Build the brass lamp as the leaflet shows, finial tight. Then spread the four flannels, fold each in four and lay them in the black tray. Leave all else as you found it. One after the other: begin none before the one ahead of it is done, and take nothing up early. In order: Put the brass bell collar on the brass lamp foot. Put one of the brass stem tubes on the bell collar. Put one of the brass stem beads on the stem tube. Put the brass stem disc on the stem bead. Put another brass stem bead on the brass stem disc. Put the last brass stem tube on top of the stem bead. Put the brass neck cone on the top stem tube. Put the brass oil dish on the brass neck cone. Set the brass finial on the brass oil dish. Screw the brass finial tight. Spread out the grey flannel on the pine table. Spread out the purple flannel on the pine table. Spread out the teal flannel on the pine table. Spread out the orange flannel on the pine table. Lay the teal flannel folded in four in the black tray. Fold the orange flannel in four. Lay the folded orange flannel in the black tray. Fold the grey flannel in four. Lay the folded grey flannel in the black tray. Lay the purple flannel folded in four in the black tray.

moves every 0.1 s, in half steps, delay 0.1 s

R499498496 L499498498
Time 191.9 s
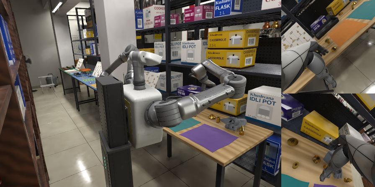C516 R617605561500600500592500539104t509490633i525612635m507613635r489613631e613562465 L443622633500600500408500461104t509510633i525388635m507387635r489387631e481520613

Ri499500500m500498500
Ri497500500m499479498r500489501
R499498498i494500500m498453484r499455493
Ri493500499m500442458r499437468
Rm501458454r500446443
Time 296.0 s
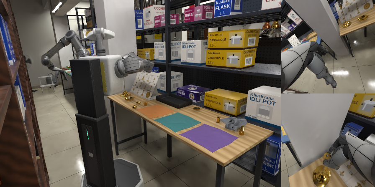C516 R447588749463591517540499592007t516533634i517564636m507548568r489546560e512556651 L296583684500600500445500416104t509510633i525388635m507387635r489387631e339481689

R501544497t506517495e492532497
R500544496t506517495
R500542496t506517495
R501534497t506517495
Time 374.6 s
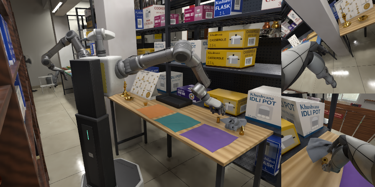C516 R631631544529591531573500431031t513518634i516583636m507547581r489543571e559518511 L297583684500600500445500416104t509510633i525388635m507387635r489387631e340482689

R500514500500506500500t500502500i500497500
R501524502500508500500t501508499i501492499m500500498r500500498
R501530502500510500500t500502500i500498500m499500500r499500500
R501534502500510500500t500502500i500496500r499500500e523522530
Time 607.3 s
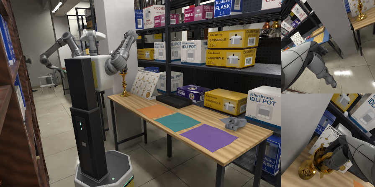C516 R446581749500600500585499553017t515532634i526565635m509566635r489547560e479489678 L272583723500600500445500416104t509510633i525388635m507387635r489387631e315482727

Rt501525491i497490496m498488494
Rt500506499i499498499m499497499
Rt500499500i500501500m500501500
hold
Ri500501500m501501500
R499498498t500500499m500501500
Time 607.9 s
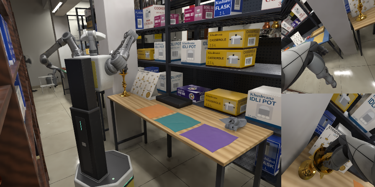C516 R446581749500600500585500553022t515529634i527566635m509567635r489547560e479488678 L272583723500600500445500416104t509510633i525388635m507387635r489387631e315482727

Rt500498500i500503500m500504500
Rt499495500i500508500m499509500r500498504
Rt499494500i500509500m499510500r500497507
Rt499497500i499507500m499506500r500497507
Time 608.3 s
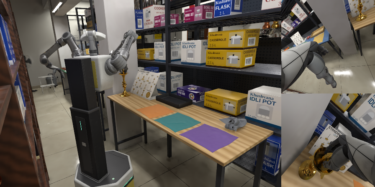C516 R446581750500600500585500552031t514526634i527572635m508574635r489546562e479489678 L272583723500600500445500416104t509510633i525388635m507387635r489387631e315482727

Rm499502500r500499506
Rr500500504
Rr500500503
hold
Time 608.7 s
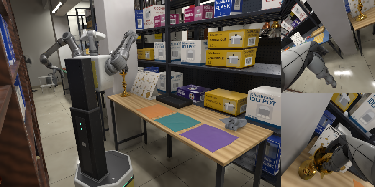C516 R446581750500600500585500552037t514524634i526577635m507578635r489544570e479489678 L272583723500600500445500416104t509510633i525388635m507387635r489387631e315482727

hold
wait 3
R501498497500496500500
R501498497500482500500e509496494
R500498496500466500500
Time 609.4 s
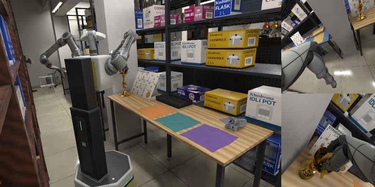C516 R446581750500600500582500557037t514524634i526577635m507578635r489543571e480488677 L272583723500600500445500416104t509510633i525388635m507387635r489387631e315482727

R502498495500450500500
R503498497501438502500
R502498495501432502500e564508477
R500498496501430502500
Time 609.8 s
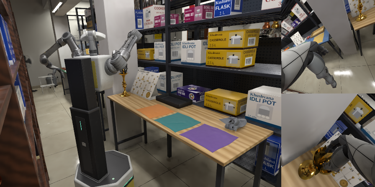C516 R446581750500600500550500587037t514524634i526577635m507578635r489543571e491488673 L272583723500600500445500416104t509510633i525388635m507387635r489387631e315482727

R499498496501430502500
R501500497501432502500e558520477
R503500497501432502500
R503498497501430502500
